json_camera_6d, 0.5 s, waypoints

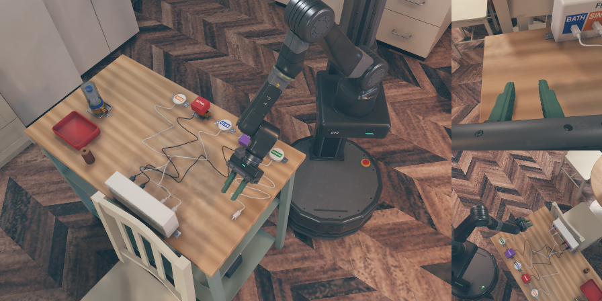R 13 138 1270, -51 84 17, -73 -53 42, 32. Base. Camera 1202, -6 -58 -81
{"arm": {"position": [0.013, 0.138, 1.270], "rotation": [-0.450, -0.088, -0.889, -0.733, -0.532, 0.423], "gripper": 0.032}, "base": [0.000, 0.000, 0.000]}

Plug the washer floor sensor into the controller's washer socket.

{"arm": {"position": [0.061, 0.154, 1.275], "rotation": [-0.455, -0.083, -0.887, -0.732, -0.531, 0.426], "gripper": 0.032}, "base": [0.000, 0.000, 0.000]}
